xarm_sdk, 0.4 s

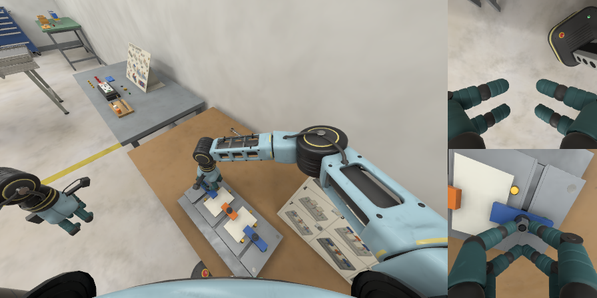R 432 60 82, 0 0 -100, 44 90 0, 11, tips 18 -14 130, 19 14 130, -19 5 127, -19 -6 127. L 273 450 161, 0 0 -100, -58 -82 -1, 29, tips 19 23 109, 19 -23 109, -19 -23 109, -19 23 109. Base. Head 0 50. Camera 130 3 668, 64 0 -76, 0 -100 0
right.set_servo_cartesian([432.2, 60.5, 81.7, 179.8, 0.0, 153.9])
right.set_gripper_position(84)
right.move_thumb(18.5, -13.6, 129.9)
right.move_index(18.6, 13.7, 130.1)
right.move_middle(-18.6, 5.1, 127.2)
right.move_ring(-18.6, -5.8, 127.0)
left.set_servo_cartesian([273.3, 450.5, 161.4, -179.7, 0.0, -35.2])
left.set_gripper_position(221)
left.move_thumb(18.6, 22.7, 108.6)
left.move_index(18.6, -22.6, 108.7)
left.move_middle(-18.6, -22.9, 108.9)
left.move_ring(-18.6, 23.5, 109.0)
base.move(0.0, 0.0, 0.0)
head.move(-0.1, 49.7)

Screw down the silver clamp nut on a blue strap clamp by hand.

right.set_servo_cartesian([416.1, 49.5, 81.9, 180.0, -0.1, 92.5])
right.set_gripper_position(0)
right.move_thumb(18.6, 0.5, 123.5)
right.move_index(18.6, -8.9, 118.6)
right.move_middle(-18.6, -8.3, 119.5)
right.move_ring(-18.6, 8.8, 118.9)
left.set_servo_cartesian([273.3, 450.3, 161.5, -179.6, 0.0, -35.2])
left.set_gripper_position(225)
left.move_thumb(18.6, 23.4, 108.5)
left.move_index(18.6, -23.3, 108.7)
left.move_middle(-18.6, -22.7, 109.0)
left.move_ring(-18.6, 23.9, 108.5)
base.move(0.0, -0.1, 0.0)
